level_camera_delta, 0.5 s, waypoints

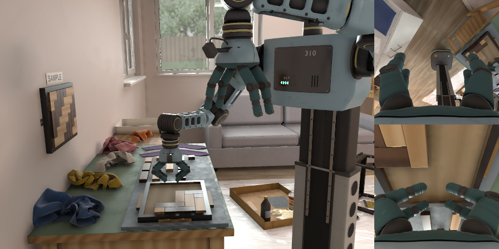R -67 437 1115, 0 100 0, -100 -1 -2, 29, tips 19 -23 109, 19 22 109, -19 23 109, -19 -22 109. L 101 95 661, 0 100 0, -66 0 75, 112, tips 19 66 131, 19 -66 131, -19 -66 131, -19 66 131. Camera 491, 0 20 98, 100 2 0

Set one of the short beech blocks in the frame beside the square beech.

R432500695501499500501t500500500i500500500m500500500r500501500 L500500500500500500500
